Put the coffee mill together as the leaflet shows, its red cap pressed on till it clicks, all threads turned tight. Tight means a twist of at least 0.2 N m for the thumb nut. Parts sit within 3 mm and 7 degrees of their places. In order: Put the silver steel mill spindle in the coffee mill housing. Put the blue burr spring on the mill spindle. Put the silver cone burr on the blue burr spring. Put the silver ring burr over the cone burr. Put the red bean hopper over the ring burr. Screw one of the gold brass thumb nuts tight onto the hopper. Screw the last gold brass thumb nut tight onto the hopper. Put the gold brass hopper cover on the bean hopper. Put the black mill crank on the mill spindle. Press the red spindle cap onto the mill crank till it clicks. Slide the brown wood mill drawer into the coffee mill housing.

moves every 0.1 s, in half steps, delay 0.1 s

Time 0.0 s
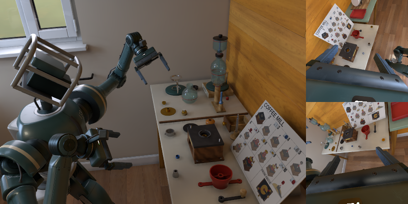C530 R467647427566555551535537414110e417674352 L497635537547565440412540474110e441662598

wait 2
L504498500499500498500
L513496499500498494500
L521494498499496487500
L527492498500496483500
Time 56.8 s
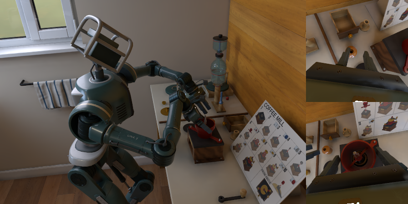C530 R554697525564576508513499401110e499672451 L563709574553577466447499415040e489674653

hold
hold
R484482498
R469464493500500500460
R461454483500496500460
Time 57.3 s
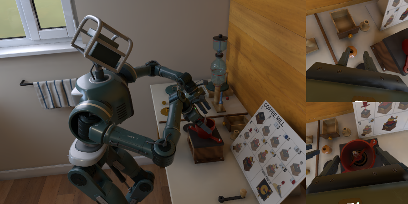C530 R553696525564576508513499401110e499672450 L563709574553577466447499415040e489674653

R459456473500490504460
R468464453497482510460
R478474435494472513460
R484480427495468515464
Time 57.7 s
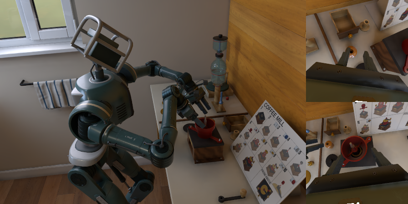C530 R544686517560579513523499403076e494667439 L563709574553577466447499415040e489674653

R484482427495466515500
R485486424493466514500
R486488424493466514500
R485492424493466514500
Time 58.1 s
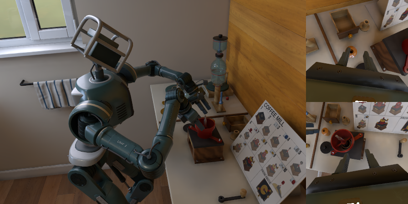C530 R541683503548585522544498410045e487666428 L563709574553577466447499415040e488674653

R485496424491466515500
R484500422490466513500
R486502422489466511500
R485508420489466511500
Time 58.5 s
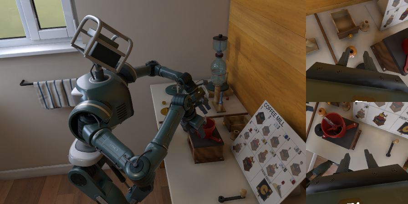C530 R538682487533590527565499424044e478664418 L563709574553577466447499415040e488674653

R485512420487466512500
R485516420487466510500
R486518422486466508500
R485522420486466508500
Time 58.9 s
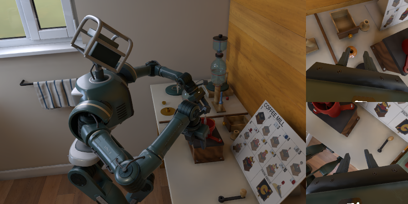C530 R534684467518595525584498446044e469664412 L563709574553577466447499415040e489674653

R485528420486466508500
R485536420485466506500
R487544419485466506500
R489552418484466504500
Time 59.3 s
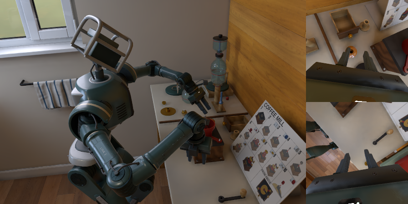C530 R531690452509598519594499465044e465664409 L563709574553577466447499415040e489674653

R487560419484466504500
R488568421484466502500
R488574423486468502500
R490576426485468500500
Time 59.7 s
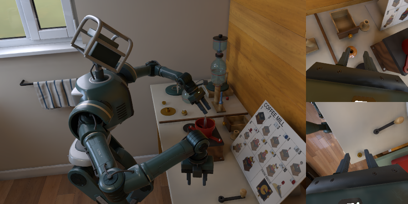C530 R528703435502600509600499490044e458666406 L563709574553577466447499415040e489674653

R490576433487470501500
R493570460491480499500
R495560487494490500500
R497536503
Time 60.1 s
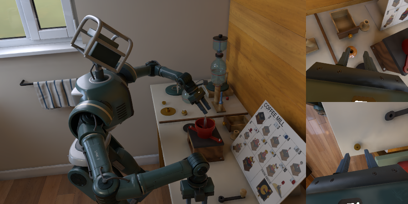C530 R526720421500600500599499511044e453670405 L563709574553577466447499415040e489674653

R500514504
R501504502
hold
hold
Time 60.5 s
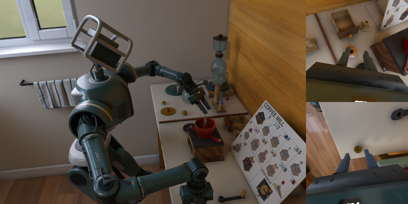C530 R526724422500600499599500512044e453670405 L563709574553577466447499415040e489674653

hold
hold
R503518501
R504536500500498500500
R504544500
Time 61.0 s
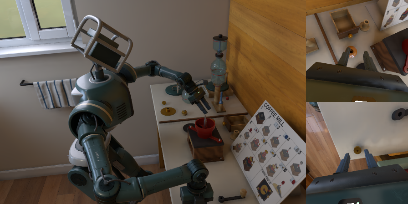C530 R527727422500600499599500512044e453672405 L563709574553577466447499415040e489674653

R503538501
R501524502
R500512500
hold
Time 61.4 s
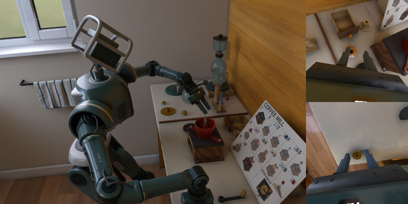C530 R527733422500600499599500513044e454674406 L563709574553577466447499415040e489674653

hold
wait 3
R500500500500500500473
hold
hold
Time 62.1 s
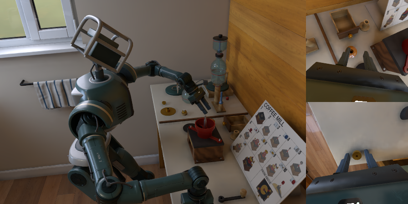C530 R527733422500600499599500513040e454674406 L563709574553577466447499415040e489674653

hold
hold
hold
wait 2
R501476502
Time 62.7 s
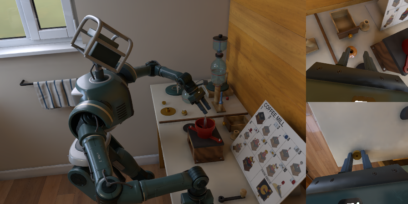C530 R527733422500600499599500513026e454674406 L563709574553577466447499415040e489674653

R503454507500498500500
R512444523500488500500
R522450543500478500500
R530456559500470500500
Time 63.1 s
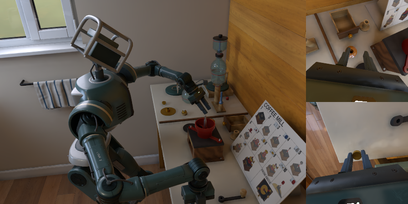C530 R529723427500600499598500521026e457671407 L563709574553577466447499415040e489674653

R535464570500464500500e552490522
R538468573500462500500
R538470573500462500500
R536472574500462500500
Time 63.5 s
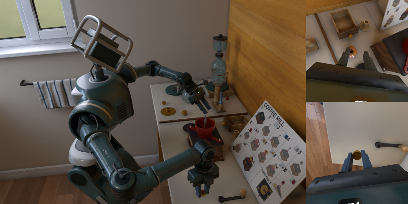C530 R537716442500600499588500547026e469670412 L563709574553577466447499415040e489674653

R536472574500462500500
R536472574500462500500
R536474574502464499500
R538476573502464499500
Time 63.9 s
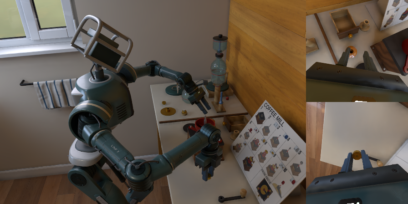C530 R544711456500600499574500567026e478669419 L563709574553577466447499415040e489674653

R537476571500462500500
R536474574500462500500
R536474574500462500500
R536476574500462500500
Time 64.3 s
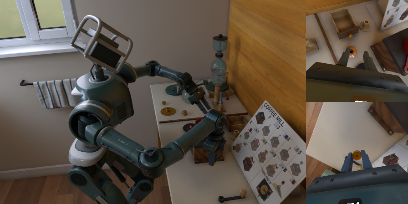C530 R552705472500600500553500585026e489666430 L563709574553577466447499415040e489674653

R536476574502462499500
R536478574502462499500
R536480574499464498500
R538480573499464498500
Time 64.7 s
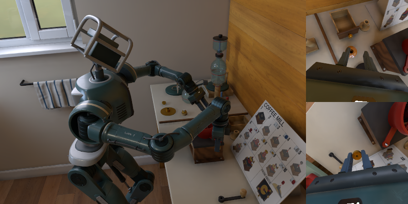C530 R560700490500600500524500597026e500660448 L563709574553577466447499415040e489674653

R538480573500462500500
R535482572500462500500
R535490570501464497500
R528510553501472497500
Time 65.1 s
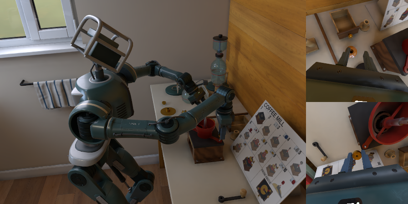C530 R567697504500600500499500600026e504656462 L563709574553577466447499415040e489674653

R517530532500482500500
R508528514500492500500
R501514504
hold
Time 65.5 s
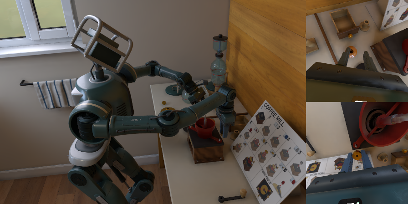C530 R570701510500600500488500599026e505656473 L563709574553577466447499415040e489674653

hold
hold
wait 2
R491502499
R482506499
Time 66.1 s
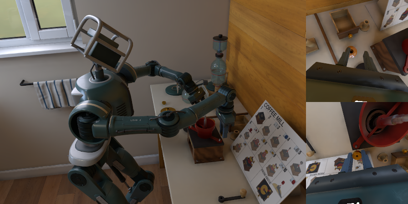C530 R570701510500600500488500599026e505656473 L563709574553577466447499415040e489674653

R480510497
R482510499
R489506500
hold
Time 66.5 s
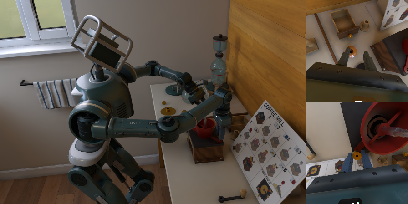C530 R566703509500600500488500599026e505658468 L563709574553577466447499415040e489674653

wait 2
R502502499
R502508499499498498500
R502512499
R500510500
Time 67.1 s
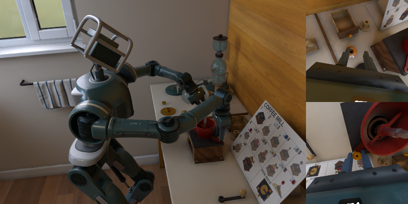C530 R566704509501600500487500599026e505659467 L563709574553577466447499415040e489674653

R500510500
R500510500
R499508498
R500504500
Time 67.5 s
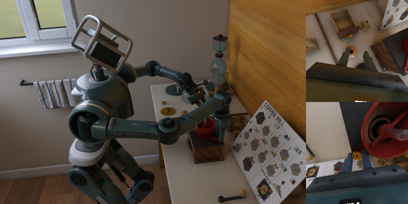C530 R566707509501600500487500599026e505660467 L563709574553577466447499415040e489674653

hold
hold
R500502500502544499500
R500502500502588499500
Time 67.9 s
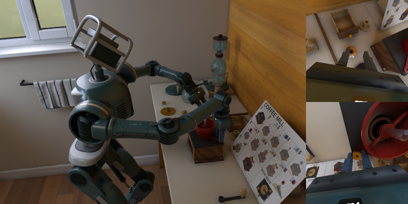C530 R566707509501600500490500600026e505660467 L563709574553577466447499415040e489674653

R500502500500606500500
R500502500501606502500e500510506
R500502500503606501500
R500502500502606499500
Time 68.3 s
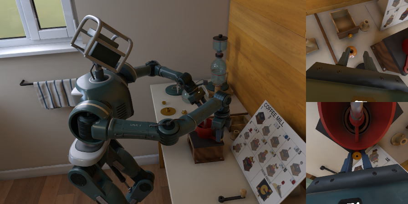C530 R566707509501600500562500578026e505661467 L563709574553577466447499415040e489674653

R500502500500606500500
R500502500500608500500
R500502500502608499500
R500502500502606499500
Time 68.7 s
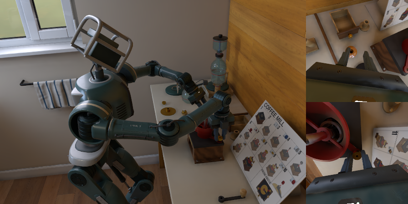C530 R566707509501600500600499501026e504663467 L563709574553577466447499415040e489674653

R500502500500606500500e500512506
R500502500501602502500
R500502500503578501500
R500502500500552500500
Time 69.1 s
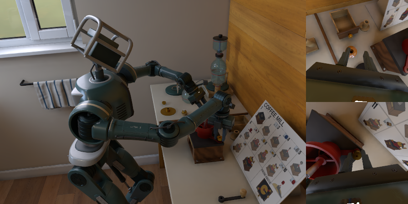C530 R566707509501600500580499441026e504664468 L563709574553577466447499415040e489674653

R500502500500538500500
R500502500500536500500
R500502500500536500500
R500502500500540500500
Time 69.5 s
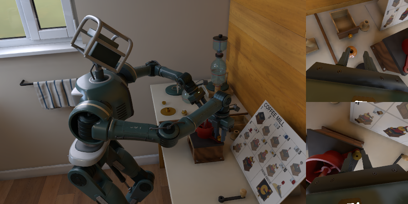C530 R566707509501600500559499420026e504665468 L563709574553577466447499415040e489674653

R500502500500564500500
R500502500500590500500
R500502500503602501500
R500502500503600501500e498516505
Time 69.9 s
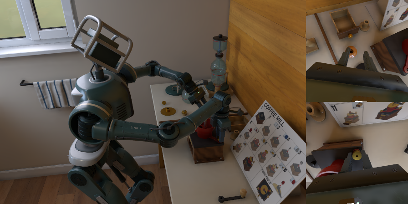C530 R566707509501600500501500400026e504666469 L563709574553577466447499415040e489674653

R500502500500578500500
R500502500500552500500
R500502500500538500500
R500502500500536500500
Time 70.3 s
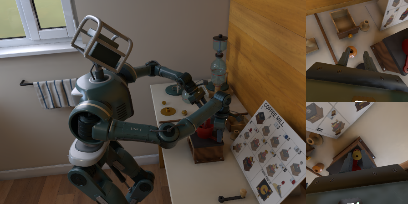C530 R566707509501600500457500410026e504668470 L563709574553577466447499415040e489674653

R500502500500536500500
R500502500500540500500
R500502500502564499500
R500502500502590499500
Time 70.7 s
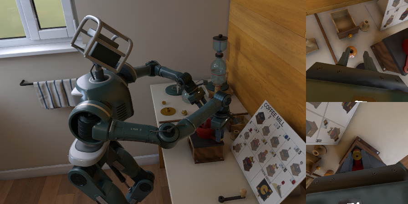C530 R566707509501600500429501430026e504668470 L563709574553577466447499415040e489674653

R500502500503604501500
R500502500503606501500
R500500500500606500500
R500500500500606500500
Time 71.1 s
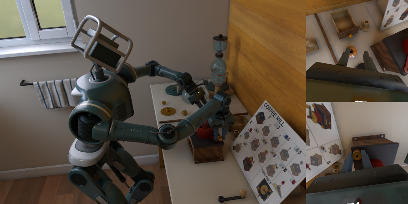C530 R566707509501600500401501490026e504670470 L563709574553577466447499415040e489674653

R500500500503606501500
R502500499503600501500e498514512
R502500499500564500500
R502500499500524500500
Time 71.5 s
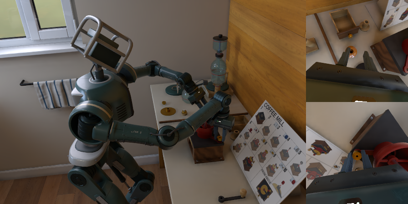C530 R566707509501600500419501558026e503672472 L563709574553577466447499415040e489674653

R502500499500504500500
hold
R502500499500492500510
R502500499500456500509
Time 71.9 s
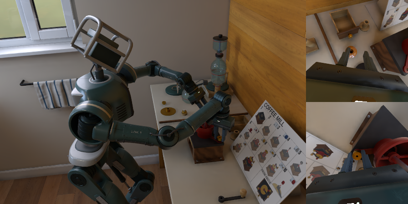C530 R566707509501600500422500562027e503673473 L563709574553577466447499415040e489674653

R500500500499416498500
R498500501499398498500
R500502500498394501500
R500500500498394501500
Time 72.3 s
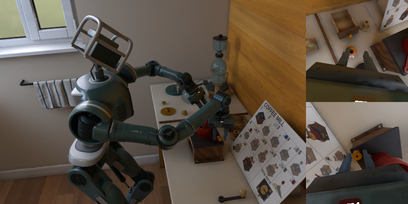C530 R566707509501600500400501507035e504671471 L563709574553577466447499415040e489674653

R501498502500394500500
R500500500500394500500
R500500500499394498500
R500500500499394498500
